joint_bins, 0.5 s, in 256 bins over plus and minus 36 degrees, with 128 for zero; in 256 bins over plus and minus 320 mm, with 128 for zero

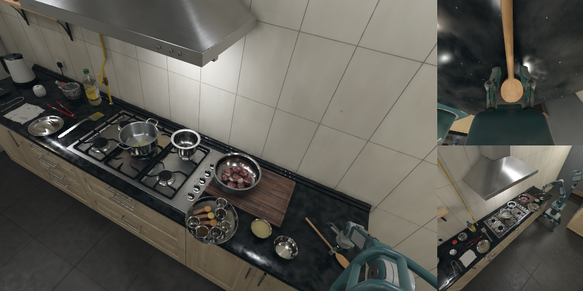R joints -7 27 106 0 46 -51, 503 65 893, 0 0 -100, 85 -53 0, 32. Base. Camera -262 401 2038, 66 30 -69, 49 -87 9

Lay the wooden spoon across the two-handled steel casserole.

118 134 110 128 139 138 118 128 128 128
